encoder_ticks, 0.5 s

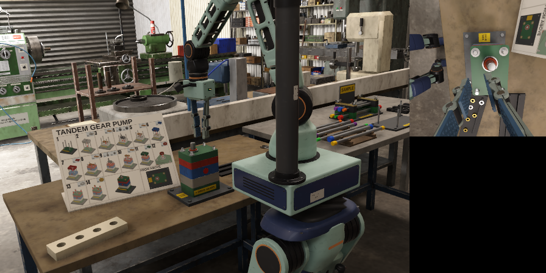R joints -40 12 -35 122 9 48 77, 406 54 240, 1 0 -100, 97 23 1, 27. Torso joints 425. Base. Camera -723 800 608, 80 -54 -27, -57 -82 -5
1589,2181,1649,3438,2149,2595,2921,27,425,0,0,2048

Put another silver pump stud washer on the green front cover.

1759,2282,1618,3456,2264,2516,2832,27,425,0,0,2048
